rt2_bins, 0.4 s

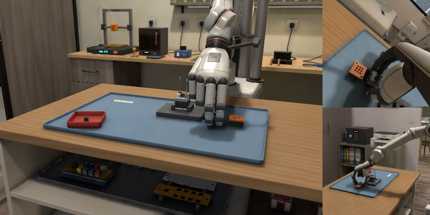R 704 151 30, 2 0 -100, 99 13 2, 53, tips 21 29 176, 34 103 178, 9 104 178, -14 57 94, -31 55 85. Base. Camera 1500 342 312, -87 -40 -30, -42 91 1

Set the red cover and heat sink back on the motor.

0 128 128 127 128 128 128 175 128 132 128 128 123 128 128 123 128 128 128 128 128 128 128 128 128 128
